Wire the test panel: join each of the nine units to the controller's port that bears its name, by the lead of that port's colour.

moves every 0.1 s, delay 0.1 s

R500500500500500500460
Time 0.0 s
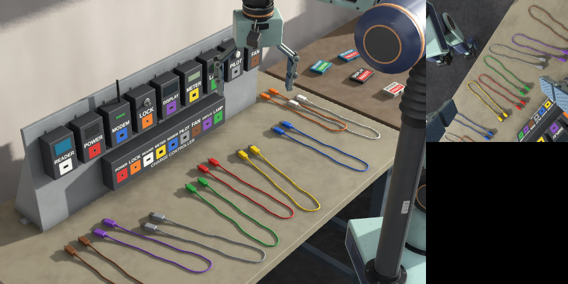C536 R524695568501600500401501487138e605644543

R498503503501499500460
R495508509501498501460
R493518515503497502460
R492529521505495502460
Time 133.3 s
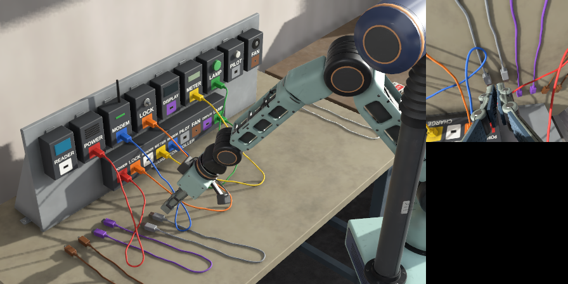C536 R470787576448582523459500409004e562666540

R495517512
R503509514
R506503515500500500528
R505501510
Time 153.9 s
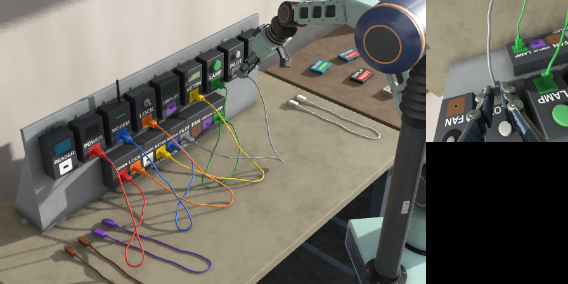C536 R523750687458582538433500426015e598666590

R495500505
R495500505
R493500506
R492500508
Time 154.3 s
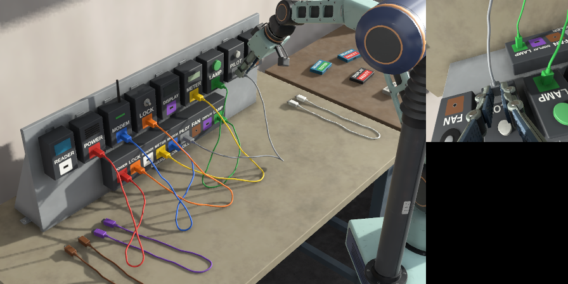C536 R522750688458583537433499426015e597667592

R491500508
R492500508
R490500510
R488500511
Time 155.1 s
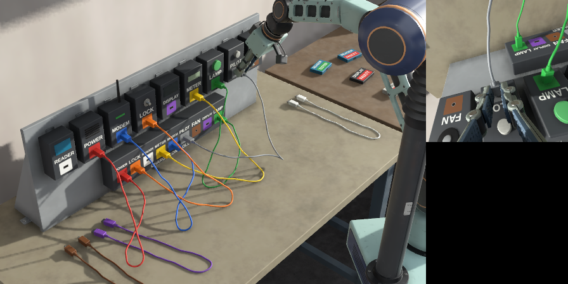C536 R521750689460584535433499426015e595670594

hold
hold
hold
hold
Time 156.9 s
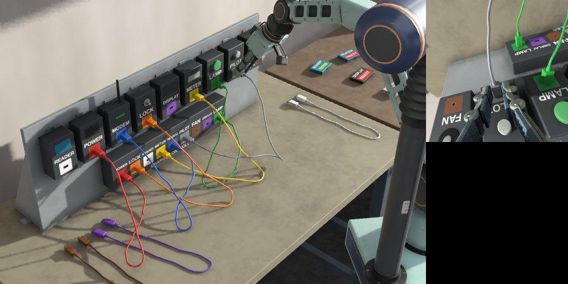C536 R521750689458583537433499426031e596667592

R502498498
R508492494499500499500
R513485488
R516479482
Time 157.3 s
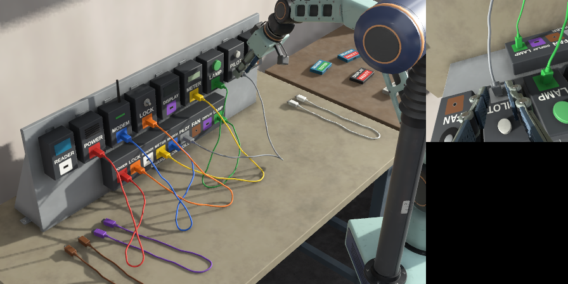C536 R523748687459584536433499426032e599664589

R512480476500499500500
R501490471500498500500
R488500466
R478506460499498500500
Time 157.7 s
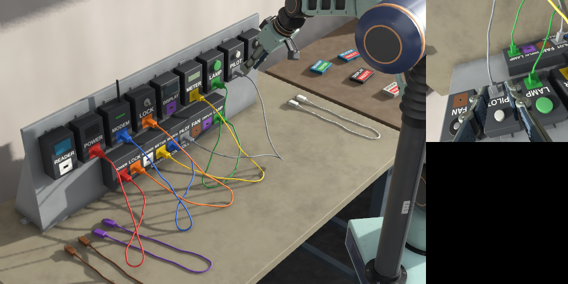C536 R526742676458583536434499425032e602657579

R475508457
R475509456500498500500
R473510454500497500500
R474509455
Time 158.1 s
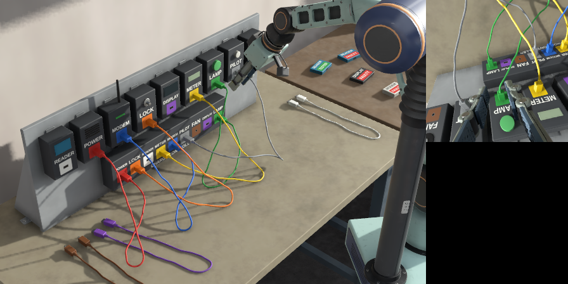C536 R516745656457583535436499423032e600653570

R474509455500498500500
R474509456500497500500
R474509455
R474509455500498500500
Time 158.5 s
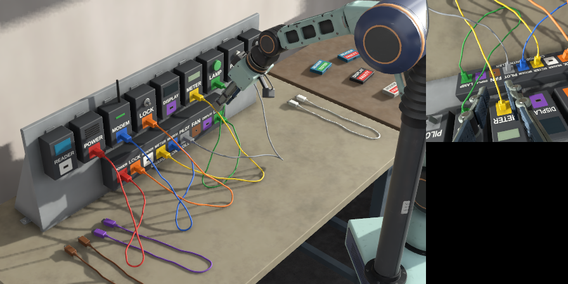C536 R505749637456583533439500421032e596651562

R474509455500497500500
R474509456
R474509456500498500500
R474509455500497500500
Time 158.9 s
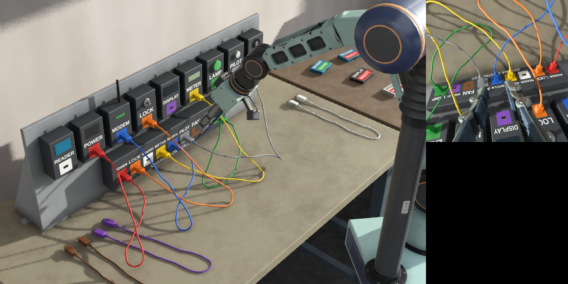C536 R492754614455583532442500419032e590651554

R474509455
R474509455500498501500
R474509455500498501500
R475509455500498500500
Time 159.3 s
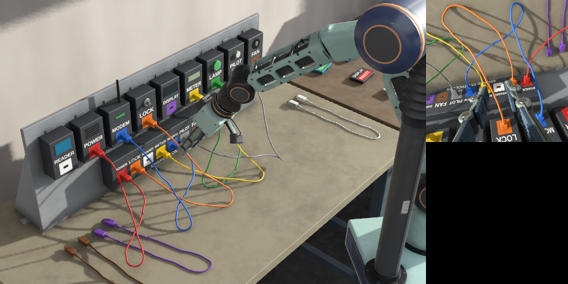C536 R483757597453583531444500417032e583652546

R474509455500497500500
R474509455
R475508457500498500500
R476508458500498500500
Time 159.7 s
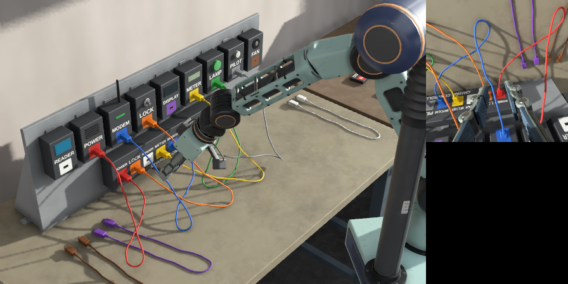C536 R472761577453583530447500415032e576656537

R480507464500498501500
R485506472500498501500
R491503484
R496501494
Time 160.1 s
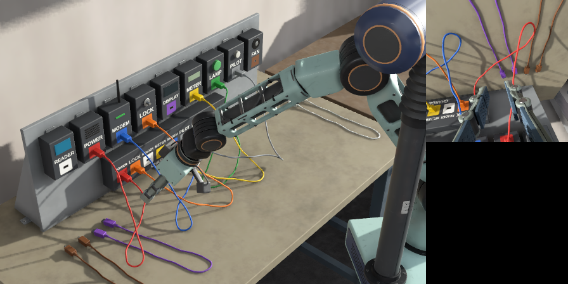C536 R464764562452583529449500414032e571659531

hold
R500500500
hold
R499501503500499500475
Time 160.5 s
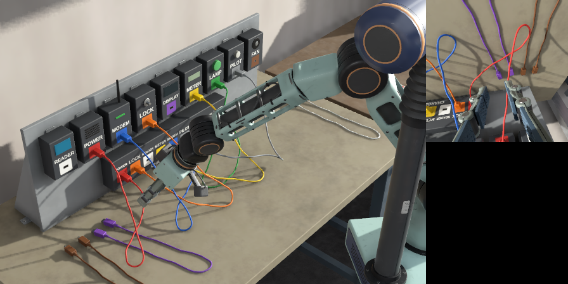C536 R463764561451583529449500414032e571659531

R498505510500496500500
R497509517500494501500
R496511520500493501500
R493513519500493500500
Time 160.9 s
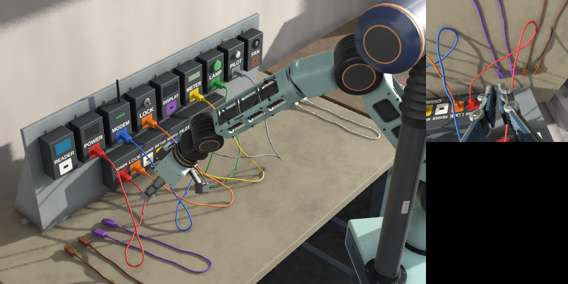C536 R462768569448582525457500410004e569660537

R486518518500495500500
R478524517
R471529515
R468532516
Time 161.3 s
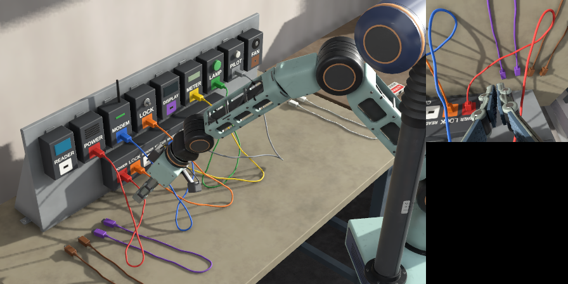C536 R453777575448582523460500408004e560669545

R467533515
R470530513
R479526508
R487520502
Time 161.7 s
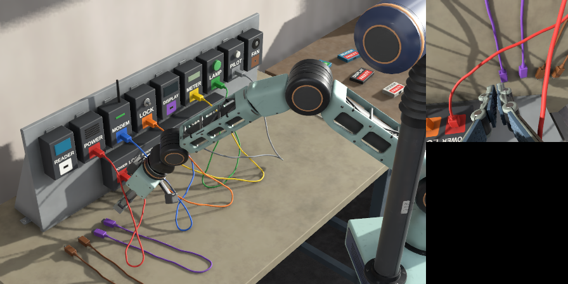C536 R440792580448583523460500408004e548683550

R491511494
R493504490500500501528
R497501493
hold
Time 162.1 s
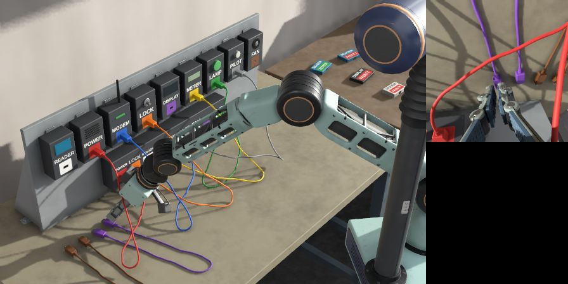C536 R438794577448582523460500408024e546687548

hold
hold
hold
hold
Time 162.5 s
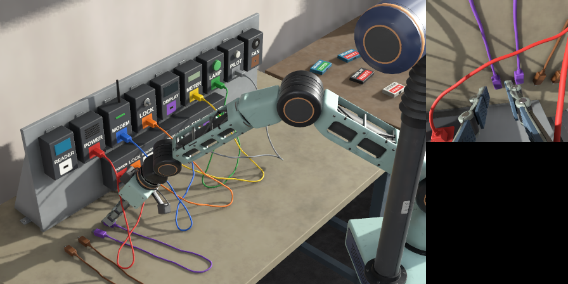C536 R438794577448582523460500408032e546687548

hold
R498505500500502500500
R495509500501504500500
R495511500
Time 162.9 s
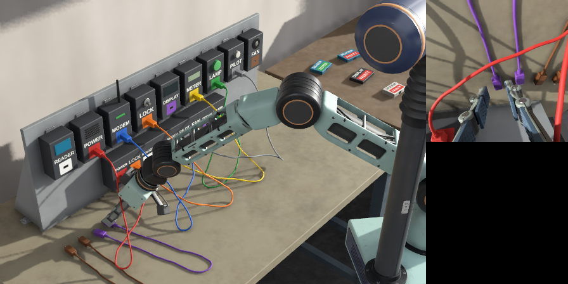C536 R436796577448582525457500410032e544689546

R497509501
R499505502
hold
hold
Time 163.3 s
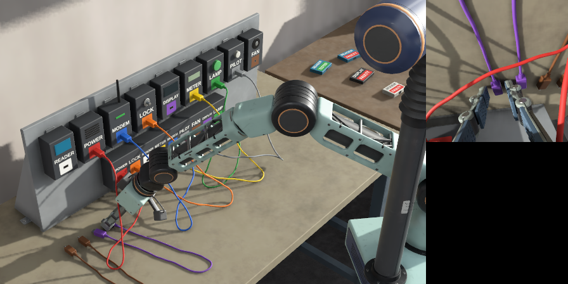C536 R436798578448582525457500410032e543691545

R500500500500500500468
hold
hold
hold
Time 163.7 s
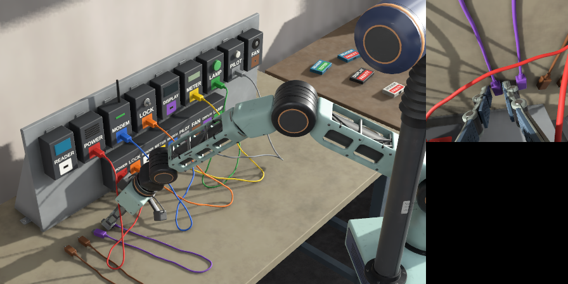C536 R436798578448582525456500410015e543691545

hold
hold
hold
hold
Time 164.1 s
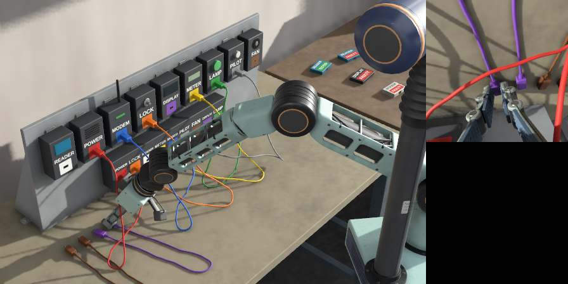C536 R436799578448582525457500410015e543691545

hold
Re502499506
Re502499511
Re503499513
Re503500513
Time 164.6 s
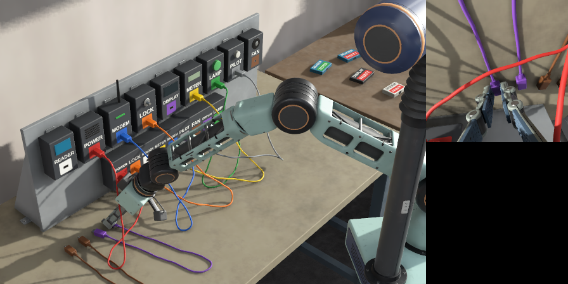C536 R436798578449582525456501410015e544691549

R500499500e503500513
R503491498e506493508
R507481497
R515471492
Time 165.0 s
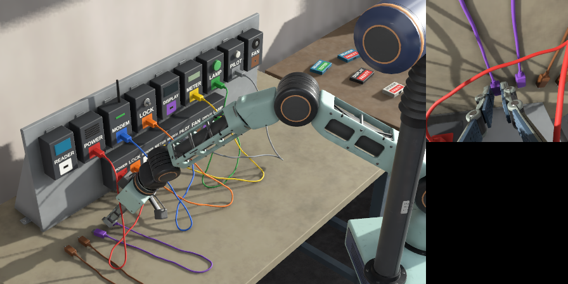C536 R438794577448582525456500410015e546687552

R524465487500501500500
R530462483
R534463483500502499500
R536464482499502499500
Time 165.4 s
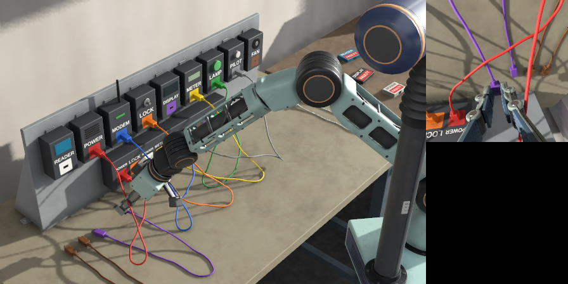C536 R450778571448581526455500411015e558671546

R537464482500502499500
R537465483500502499500
R537467486500503499500
R538471498500503499500
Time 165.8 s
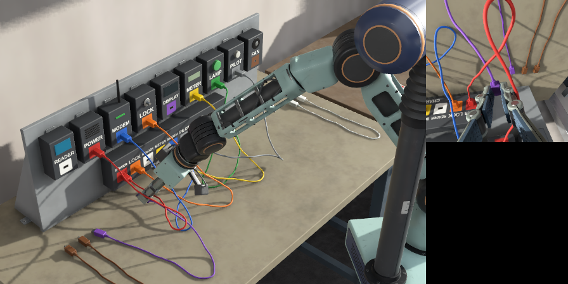C536 R466763564449581528453500412015e575656540

R538478513499503499500
R536488529499503499500
R533495540500503499500
R531499545500504499500
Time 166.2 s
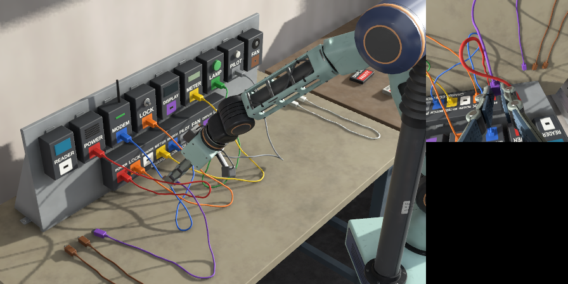C536 R483756578451582530448500414015e588650543

R530499546500504499500
R529499545500504500500
R529499545500504500500
R530499546501504499500
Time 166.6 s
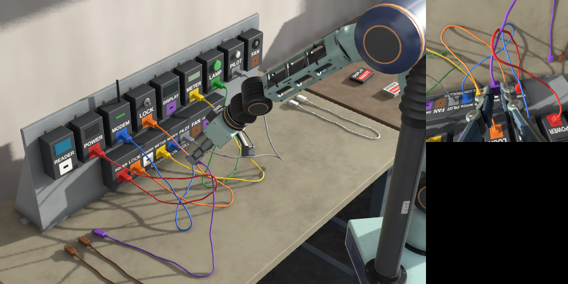C536 R494756595452582532444500417015e595648548

R530499546501503500500
R530499545500503500500
R530499545500504500500
R530499545500504499500
